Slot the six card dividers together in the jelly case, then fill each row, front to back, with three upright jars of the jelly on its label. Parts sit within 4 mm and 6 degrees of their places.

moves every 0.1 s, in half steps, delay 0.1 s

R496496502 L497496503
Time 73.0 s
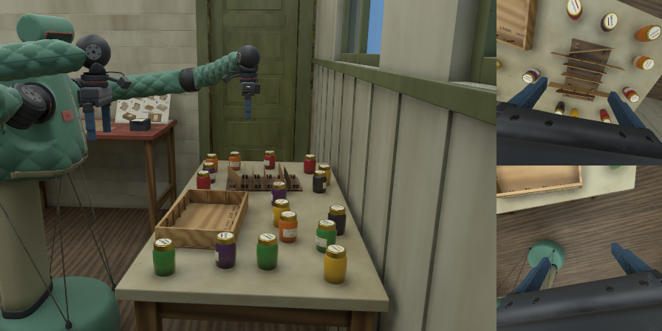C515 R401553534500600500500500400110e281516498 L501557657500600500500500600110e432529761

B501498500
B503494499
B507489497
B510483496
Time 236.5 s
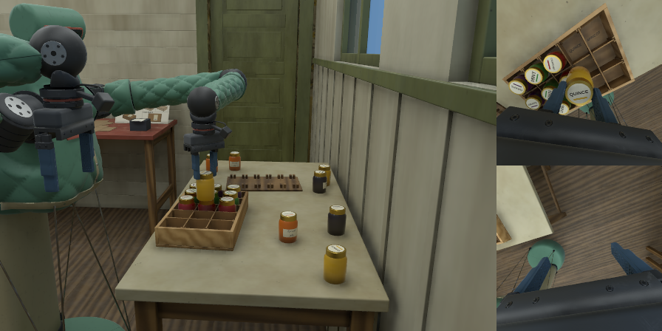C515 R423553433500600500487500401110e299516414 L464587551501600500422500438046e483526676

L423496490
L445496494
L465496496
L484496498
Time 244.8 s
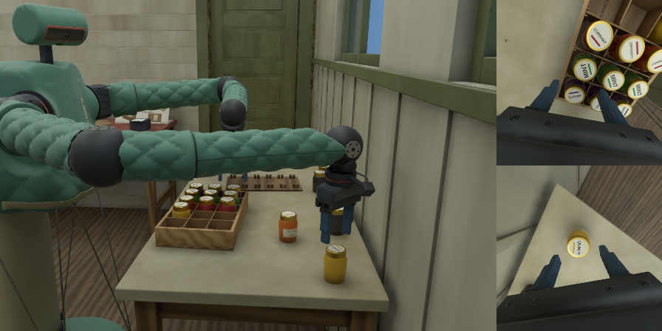C515 R553602480499600500426499433070e430543447 L493599587499600499400499506070e474535714

L575496574499540498500
L572496573499538498500
L575498574502538499500
L576498573502538499500
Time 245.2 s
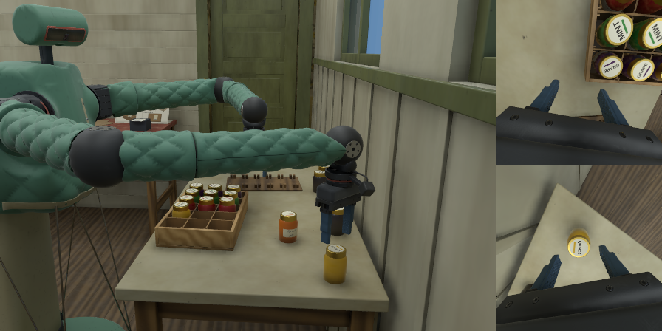C515 R553602481499600499426499433070e430543447 L509598603499600499406499535070e469537725

L574498572499540498500e488508523
L575498574499540498500e489506520
L573496575500538500500e494508511
L572496573500538500500e495508509
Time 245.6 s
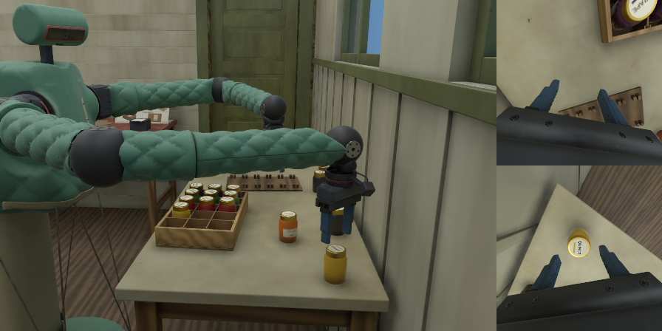C515 R553602481499600499426499433070e430543446 L526599619499600499420500560070e466537731

L575498574499538498500
L574498572499538498500
L576496571499540498500
L573496570502538499500
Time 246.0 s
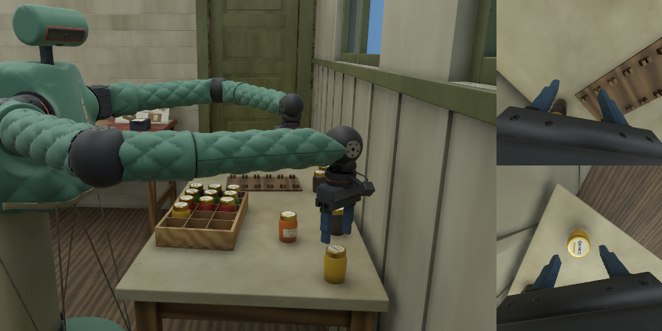C515 R553602481499600499426499433070e430543446 L543599634499600499441500581070e464538735

L575498574502540499500
L571498571499538498500
L575498574499538498500
L573496570501538497500
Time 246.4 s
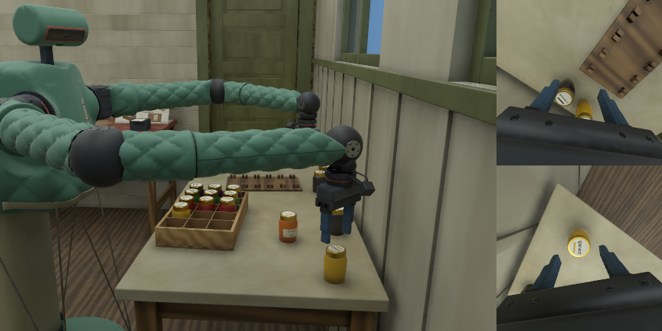C515 R553602481499600499426499433070e430543446 L559599650499600499467500594070e464540734

L572496569501538497500e523502463
L563500562502534499500
L551502550502528499500
L531508530499518498500
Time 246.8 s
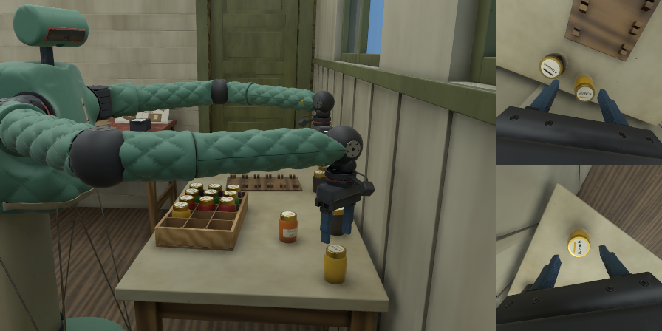C515 R553602481499600499426499433070e430544446 L574599665498600500493500600070e466539731

L516512517499508498500
hold
L500498500502502499500
L497496499
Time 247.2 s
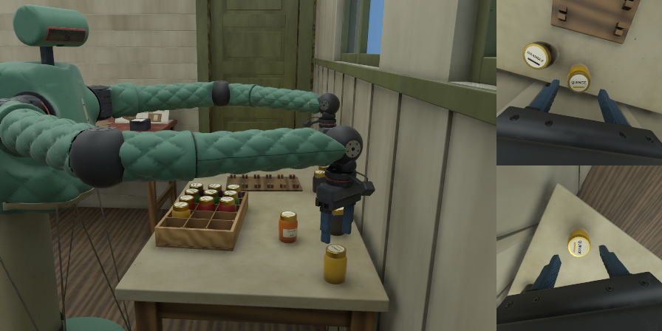C515 R553602481499600499426499433070e430543446 L578602668499600500499500600070e466540730

hold
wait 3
R497498499 L497496499
hold
hold
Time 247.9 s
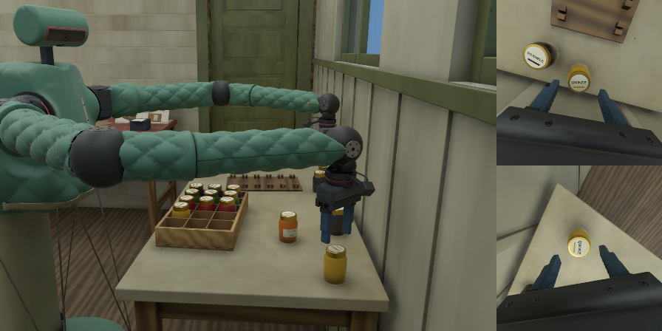C515 R553602481499600499426499433070e430544446 L578602668499600500500500600070e467540730

hold
R499508498 L497498499
R499520498
R499534498501498497500
R499540498
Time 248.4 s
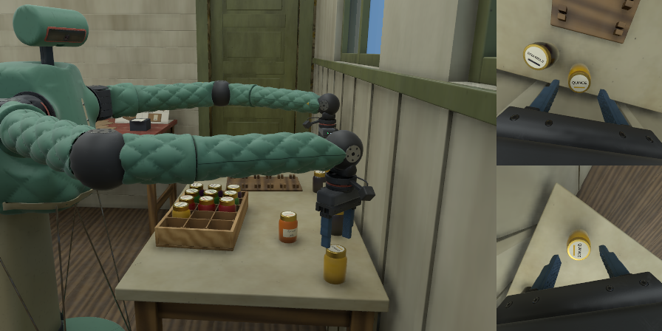C515 R553606480500600500426500432070e430546446 L578602668499600500500500600070e467541730

R497534499
R498520501
R498508501
hold
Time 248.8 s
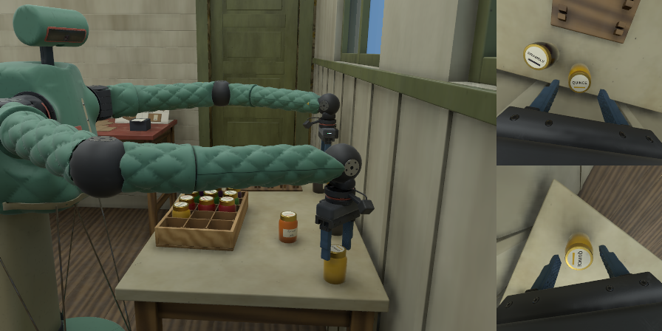C515 R553612480500600500427500432070e429548446 L578602668499600500500500600070e467541730

L498496501
R496496500500500500460
R497498499500500500460
R498498501500500500460
R498496501500500500460
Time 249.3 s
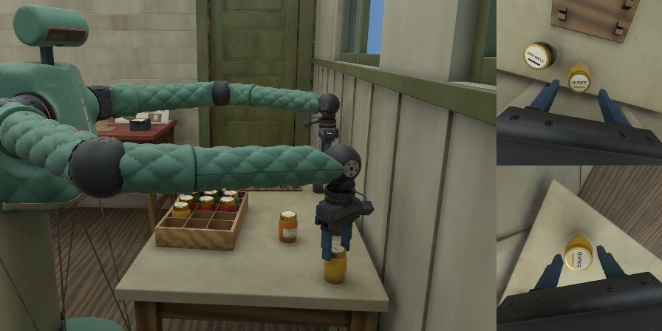C515 R553612480500600500427500432046e429548446 L578602668499600500500500600070e467541730

R498496501500500500460
R498496501500500500490
R498496501502500499490
R497496499502500499490
hold
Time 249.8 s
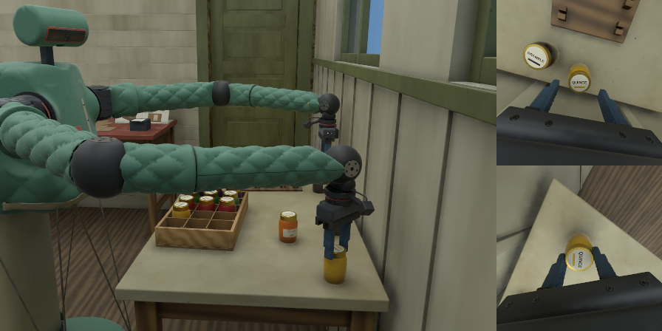C515 R553612480500600500427501432046e429549446 L578602668499600500500500600070e467541730

hold
R496496502
hold
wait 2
R498484501
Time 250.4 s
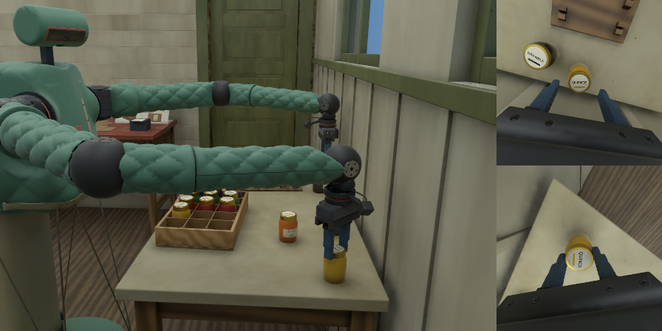C515 R553612480500600500427500432046e429549446 L578602668499600500500500600070e467541730

R498466501
R495438502
R488416508
R475404518
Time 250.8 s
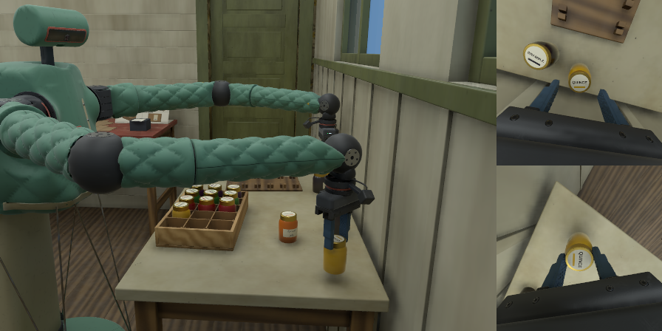C515 R552601481500600500427501432046e428544445 L578602668499600500500500600070e467540730

R461410530
R444436542
R430462553e485488487
R418480561e478494481
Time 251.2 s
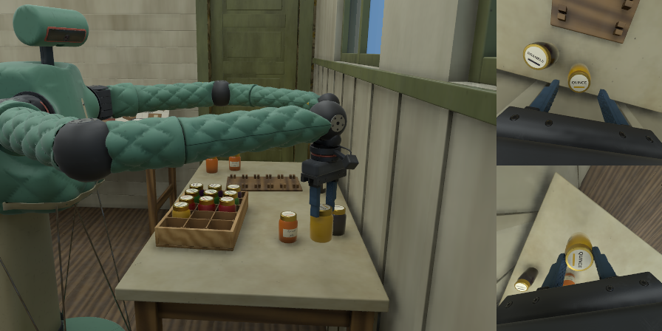C515 R541587490501600500427501432046e423538440 L578602668499600500500500600070e467541730

R415492564
R414496567
R412500568
R415498564
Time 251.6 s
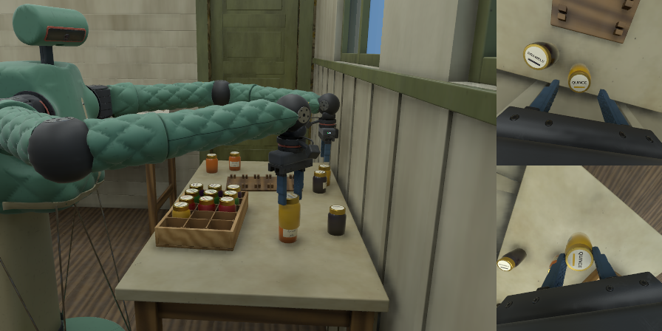C515 R523587504501600500427501432046e415538434 L578602668499600500500500600070e467540730

R414498567
R414498567e497504497
R413498565e497502497
R414498567
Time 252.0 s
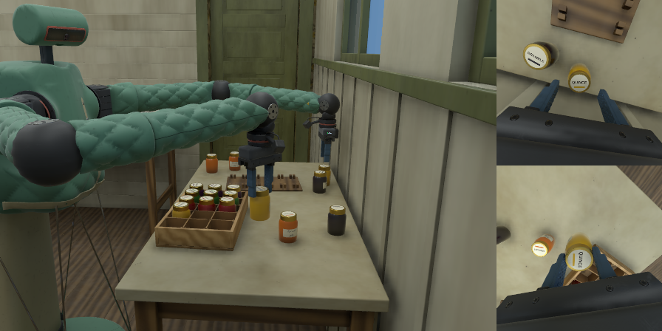C515 R504587518501600500427501432046e411538431 L578602668499600500500500600070e467540730

R416498566
R414498567e506502504
R415498564e510496509
R413498565
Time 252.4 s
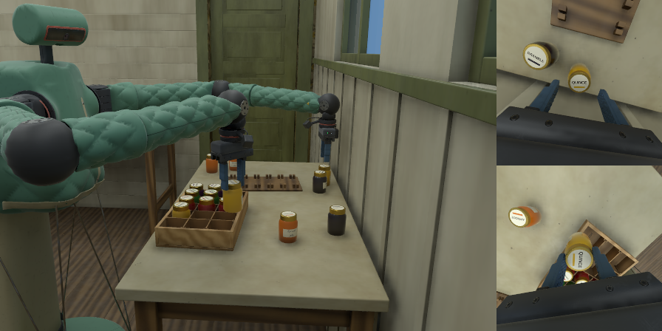C515 R486587532501600500427501432046e410537430 L578602668499600500500500600070e467540730

R415496564
R427496557
R442498546
R457498532
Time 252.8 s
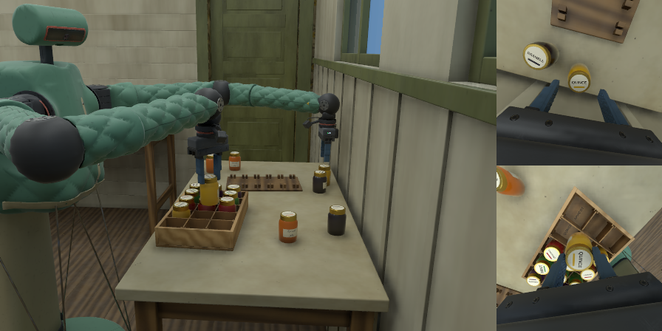C515 R471587544501600500427501432046e412537432 L578602668499600500500500600070e467540730

R475496518
R488496508
R495496502
hold
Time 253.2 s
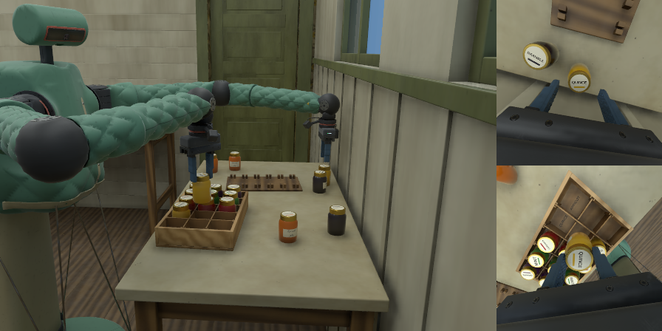C515 R467587547500600500427500432046e413537432 L578602668499600500500500600070e467540729

hold
R497508499
R497522499498500501500e510510509
R499542498e509520505
R500554500e509530505
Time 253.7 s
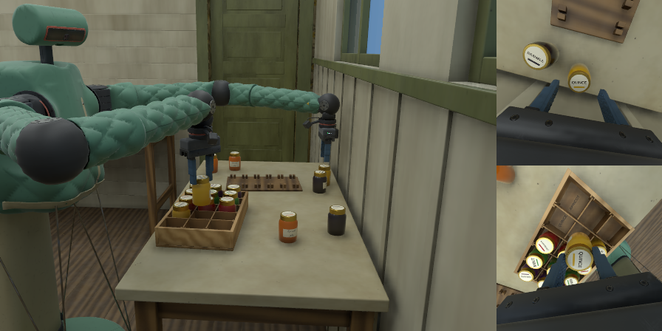C515 R468591547500600500427500432046e414539433 L578602668499600500500500600070e467540729

R497558499e505532502
R496554500
R496550500
R498540501
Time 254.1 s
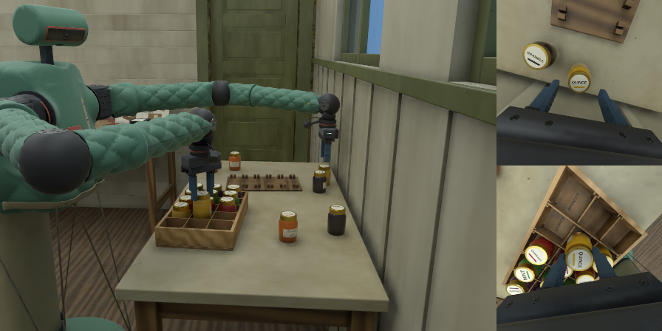C515 R467604547500600500427499432046e414545433 L578602668499600500500500600070e467540730

R497528499
R497518499500500500524
R497506499
hold
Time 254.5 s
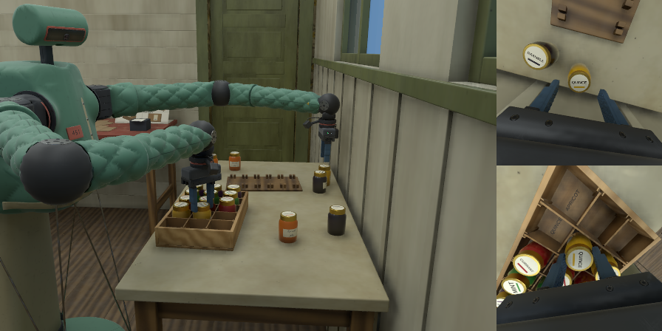C515 R468610547500600500427499432048e414548433 L578602668499600500500500600070e467540730

hold
hold
hold
R497486499
R497470499
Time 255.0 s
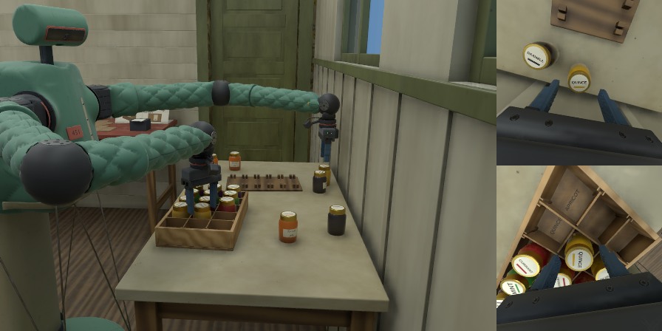C515 R467610546500600500427499432070e414547433 L578602668499600500500500600070e467540729

R498444495
R496422486e494466496 Le513508479
R493412470e477458484
R491412451
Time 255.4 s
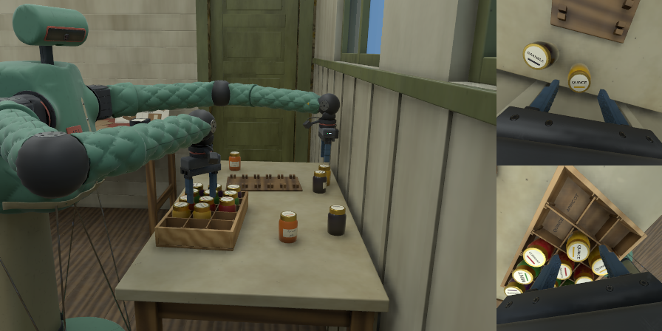C515 R467597544500600500427500432070e410540430 L578602668499600500500500600070e467540729

R487426431
R485440417
R485456408
R485468402e420498459
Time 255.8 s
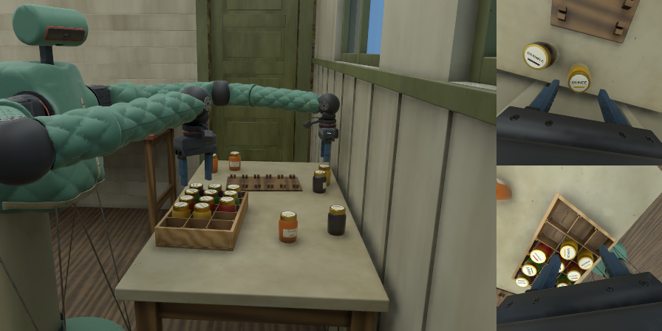C515 R465582529500600500427500432070e395536421 L578602668499600500500500600070e467540729

R484480400e420502463
R483486398e419506466
R483492398
R484496400
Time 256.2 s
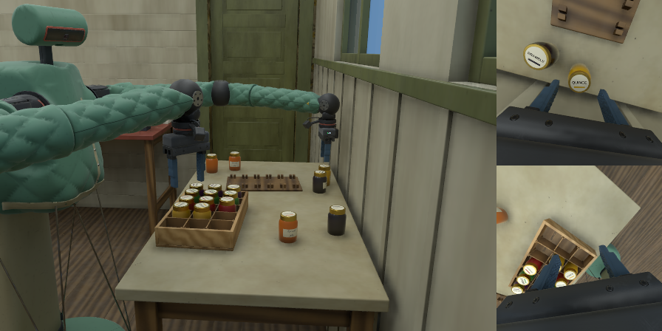C515 R462579506500600500427500432070e374537413 L578602668499600500500500600070e467540729

R484498400
R485498397 L498498501
R484498400
R485496406
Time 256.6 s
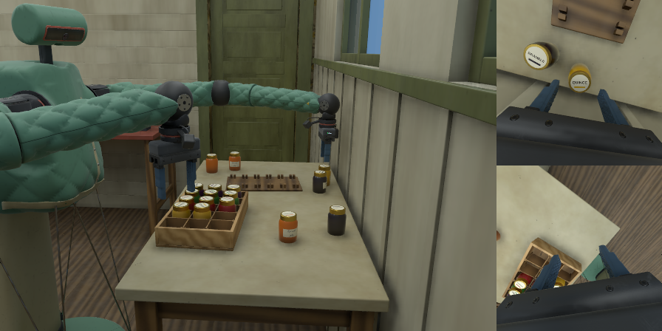C515 R459579484500600500427500432070e356540408 L578602668499600500500500600070e467540729

R486496419
R489496435
R493496455
R495496474
